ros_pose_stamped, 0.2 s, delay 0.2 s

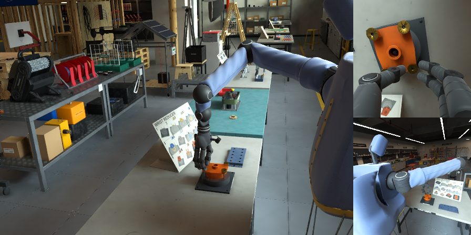R 636 -256 111, 0 0 -100, 24 97 0, 27, tips 0 -26 177, 15 24 178, -15 24 179. Base. Camera 282 1134 871, 31 -89 -33, -95 -31 -5
pose: {position: {x: 0.6358, y: -0.2563, z: 0.1113}, orientation: {x: -0.119, y: -0.993, z: 0.001, w: 0.000}}
gripper: {position: 0.0273}
thumb: {thumb_x: 0.0000, thumb_y: -0.0258, thumb_z: 0.1766}
index: {index_x: 0.0152, index_y: 0.0242, index_z: 0.1781}
middle: {middle_x: -0.0152, middle_y: 0.0238, middle_z: 0.1786}
base: {forward: 0.0000, left: 0.0000, turn_left: 0.000}

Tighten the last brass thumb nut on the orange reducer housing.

pose: {position: {x: 0.6380, y: -0.2563, z: 0.1111}, orientation: {x: 0.257, y: -0.966, z: 0.000, w: 0.001}}
gripper: {position: 0.0275}
thumb: {thumb_x: 0.0000, thumb_y: -0.0260, thumb_z: 0.1770}
index: {index_x: 0.0152, index_y: 0.0245, index_z: 0.1781}
middle: {middle_x: -0.0152, middle_y: 0.0239, middle_z: 0.1786}
